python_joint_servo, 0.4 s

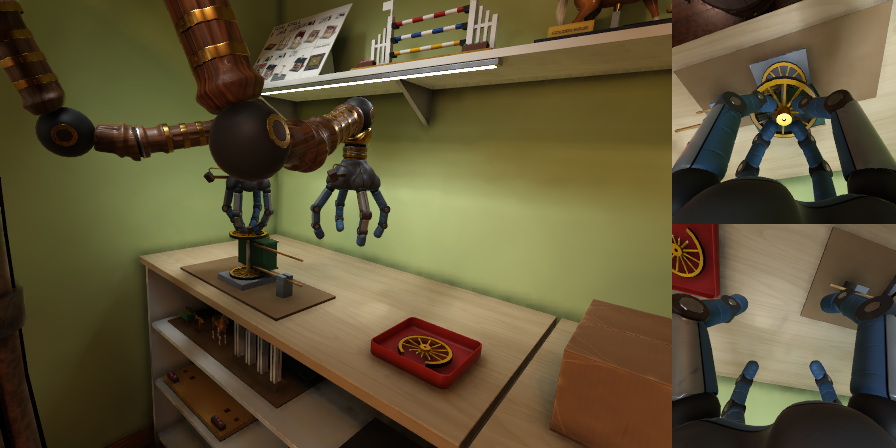R joints 81 19 -77 104 19 -107 -39, 555 -388 996, 0 0 -100, 75 66 0, 131, tips 0 -75 179, 76 1 179, 0 76 179, -75 0 179. L joints -11 18 -26 86 8 -102 -42, 580 -58 964, 0 0 -100, -19 98 0, 35, tips 0 28 179, 27 0 179, 0 -27 179, -27 1 179. Torso joints 640. Base. Camera -271 -699 1185, 90 38 -19, 40 -92 5
right.servo_j([1.411, 0.328, -1.350, 1.811, 0.338, -1.864, -0.689])
right.gripper.move(0.131)
right.move_thumb(0.000, -0.075, 0.179)
right.move_index(0.076, 0.001, 0.179)
right.move_middle(0.000, 0.076, 0.179)
right.move_ring(-0.075, 0.000, 0.179)
left.servo_j([-0.186, 0.312, -0.461, 1.500, 0.139, -1.777, -0.725])
left.gripper.move(0.035)
left.move_thumb(0.000, 0.028, 0.179)
left.move_index(0.027, 0.000, 0.179)
left.move_middle(0.000, -0.027, 0.179)
left.move_ring(-0.027, 0.001, 0.179)
torso.move(0.640)
base.move(0.000, 0.000, 0.000)

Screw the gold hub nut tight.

right.gripper.move(0.132)
right.move_thumb(0.000, -0.076, 0.179)
left.servo_j([-0.284, 0.302, -0.332, 1.498, 0.100, -1.784, 0.032])
left.gripper.move(0.036)
left.move_ring(-0.027, 0.000, 0.179)
